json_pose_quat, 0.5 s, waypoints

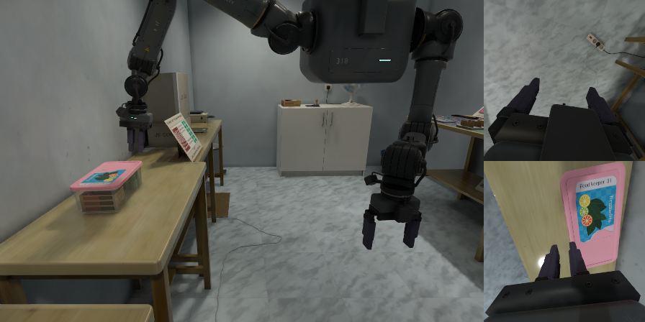R 27 -747 182, 0 -13 -99, 0 -99 13, 22. L 390 -38 14, 0 0 -100, 0 -100 0, 94. Base. Camera 962 -423 408, -96 4 -29, 5 100 -1
{"right": {"position": [0.027, -0.747, 0.182], "rotation": [0.067, 0.998, -0.002, 0.000], "gripper": 0.022}, "left": {"position": [0.390, -0.038, 0.014], "rotation": [0.000, 1.000, 0.000, 0.000], "gripper": 0.094}, "base": [0.000, 0.000, 0.000]}

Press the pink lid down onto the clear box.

{"right": {"position": [0.027, -0.719, 0.212], "rotation": [0.000, 1.000, -0.003, -0.001]}}
